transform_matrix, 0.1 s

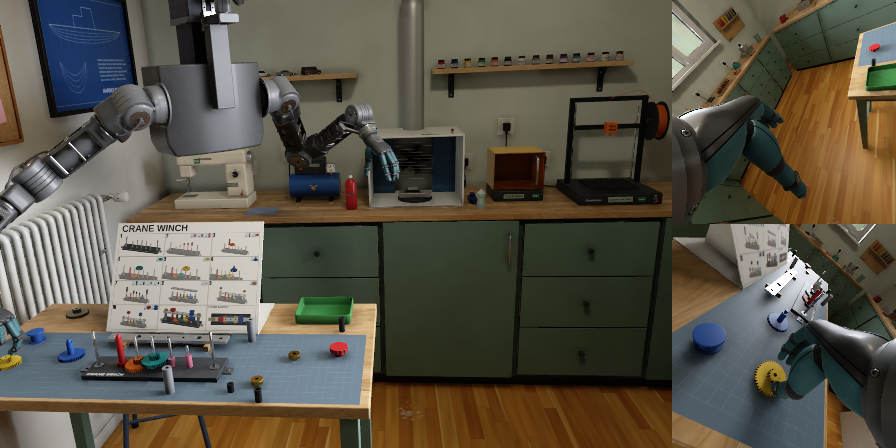R 175 -687 46, 0 0 -100, 69 72 0, 36, tips 15 21 124, 24 72 125, 6 73 125, -10 40 66. L 303 439 309, 0 0 -100, -100 0 0, 96, tips 15 12 123, 21 -106 124, 4 -106 125, -13 -107 122. Base. Camera 1612 -774 660, -76 59 -28, 63 78 -5
right matrix: -0.722 0.692 -0.003 0.175 0.692 0.722 -0.001 -0.687 0.002 -0.003 -1.000 0.046; gripper: 0.036; thumb: 0.015 0.021 0.124; index: 0.024 0.072 0.125; middle: 0.006 0.073 0.125; ring: -0.010 0.040 0.066
left matrix: 0.000 -1.000 0.000 0.303 -1.000 0.000 -0.001 0.439 0.001 0.000 -1.000 0.309; gripper: 0.096; thumb: 0.015 0.012 0.123; index: 0.021 -0.106 0.124; middle: 0.004 -0.106 0.125; ring: -0.013 -0.107 0.122
base: 0.000 0.000 0.000

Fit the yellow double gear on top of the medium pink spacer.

right matrix: -0.720 0.694 -0.006 0.175 0.694 0.720 -0.003 -0.687 0.003 -0.006 -1.000 0.040; thumb: 0.015 0.022 0.124
